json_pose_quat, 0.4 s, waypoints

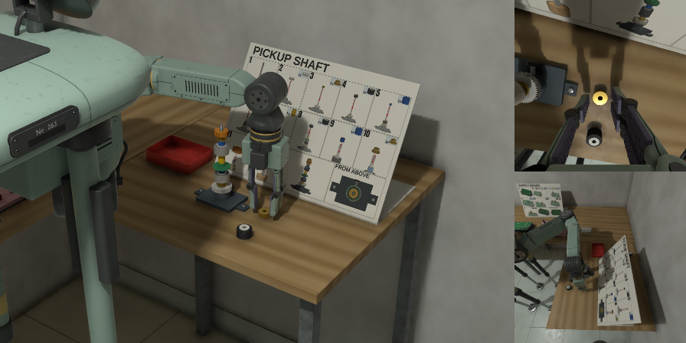R 601 -130 36, 0 -1 -100, 24 -97 1, 36. Base. Camera -683 -969 953, 73 49 -48, 56 -83 1
{"arm": {"position": [0.601, -0.130, 0.036], "rotation": [0.004, 0.993, 0.119, 0.001], "gripper": 0.036}, "base": [0.000, 0.000, 0.000]}

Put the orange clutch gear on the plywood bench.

{"arm": {"position": [0.600, -0.116, 0.190], "rotation": [0.002, 0.998, 0.056, 0.002], "gripper": 0.043}}
